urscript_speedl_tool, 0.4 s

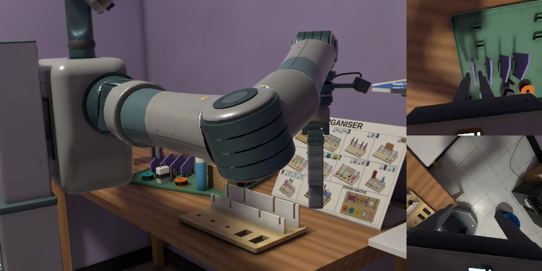R 199 297 910, 0 100 0, -19 0 -98, 128. L -210 475 1981, 0 100 0, 85 0 -53, 24. Base. Camera 1269, -1 20 98, 100 4 0

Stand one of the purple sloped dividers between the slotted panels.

speedl(in_tool([0.000, 0.000, 0.000, 0.00, 0.00, 0.00]), a=5) # right
rq_move(0) # right
speedl(in_tool([-0.001, -0.001, 0.016, 0.00, 0.00, 0.00]), a=5) # left
rq_move(207) # left
set_base([0.000, 0.000, 0.000])
